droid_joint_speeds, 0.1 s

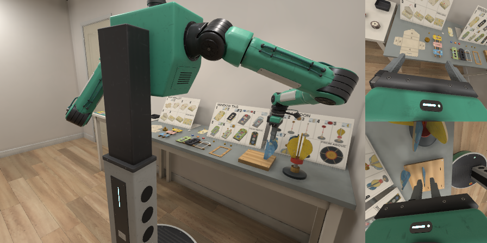R joints 34 65 -54 99 68 -76 -56, 506 -435 171, 0 4 -100, -100 8 0, 21. L joints -29 19 59 121 78 -80 145, 330 560 302, 76 -22 -61, -17 -97 15, 110. Torso joints 855. Base. Camera -557 -529 500, 81 53 -26, 55 -83 2

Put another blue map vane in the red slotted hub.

[-0.04, -0.20, -0.06, -0.29, -0.11, 0.12, -0.10, 0.81, 0.00, 0.00, 0.00, 0.00, 0.00, 0.00, 0.00, 0.00, 0.001, 0.000, 0.000, 0.00]
